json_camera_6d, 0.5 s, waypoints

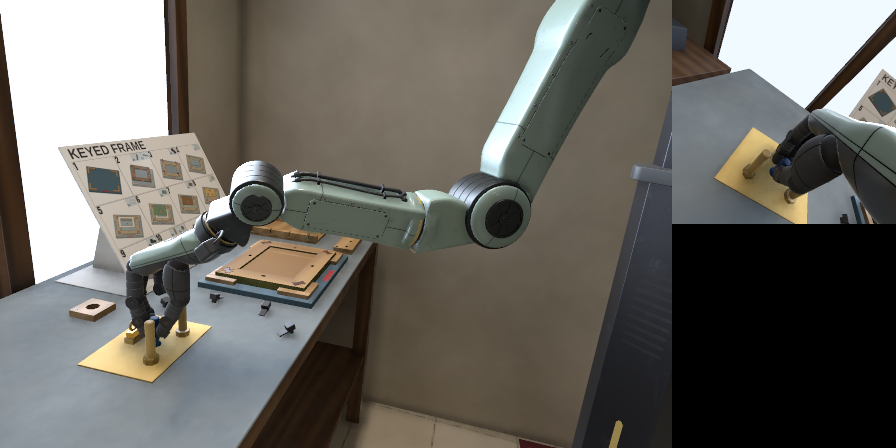R -269 150 666, -18 95 27, -95 -24 21, 2, tips 19 45 149, 31 66 150, 8 67 150, -14 52 68. Base. Camera 374, 7 -96 -28
{"arm": {"position": [-0.269, 0.150, 0.666], "rotation": [-0.260, 0.214, -0.941, -0.948, -0.242, 0.207], "gripper": 0.002, "thumb": [0.019, 0.045, 0.149], "index": [0.031, 0.066, 0.150], "middle": [0.008, 0.067, 0.150], "ring": [-0.014, 0.052, 0.068]}, "base": [0.000, 0.000, 0.000]}

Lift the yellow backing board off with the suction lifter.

{"arm": {"position": [-0.260, 0.153, 0.665], "rotation": [-0.257, 0.219, -0.941, -0.866, -0.484, 0.124], "gripper": 0.000, "thumb": [0.021, 0.057, 0.145], "index": [0.029, 0.058, 0.148], "middle": [0.007, 0.062, 0.148], "ring": [-0.014, 0.052, 0.068]}, "base": [0.000, 0.000, 0.000]}
